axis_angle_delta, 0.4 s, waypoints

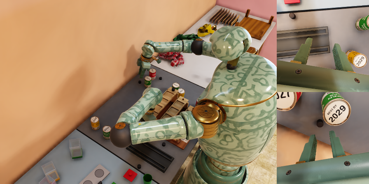R 671 -161 75, 15 17 -97, -72 69 1, 29. L 403 251 130, 12 37 -92, 95 -32 0, 46. Base. Camera -32 890 1142, 41 -59 -70, -82 -58 2

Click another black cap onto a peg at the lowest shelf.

right position: 0.4 -0.1 -1.0; rotation: 0.20 -0.49 -0.85 1.9
left position: -0.4 4.2 -1.8; rotation: 0.34 -0.08 0.94 7.3
base: 0.0 0.0 0.0
